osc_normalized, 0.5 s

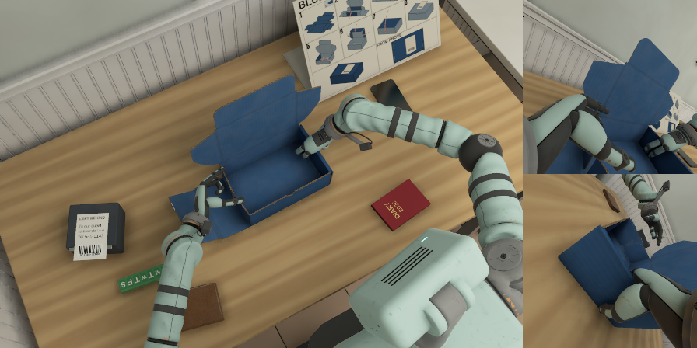R 595 -124 20, 23 0 -97, 3 100 1, 7, tips 11 32 104, 18 50 105, 3 55 104. L 571 115 122, 3 -97 -25, -100 -3 -1, 54, tips 11 6 104, 13 -85 105, 5 -37 62. Base. Camera 80 271 1323, 37 -18 -91, -47 -88 -2

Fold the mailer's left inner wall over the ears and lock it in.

[0.001, 0.003, 0.005, 0.010, 0.164, 0.001, 1.00, -0.006, -0.007, 0.006, 0.000, 0.000, 0.000, 0.000, 0.000, 0.000, 0.045, 0.539, 0.065, 0.722, 0.033, -0.053, -0.35, 0.000, 0.000, 0.000, 0.000, 0.000, 0.000, 0.000, 0.000, 0.000, 0.000, 0.000, 0.000]
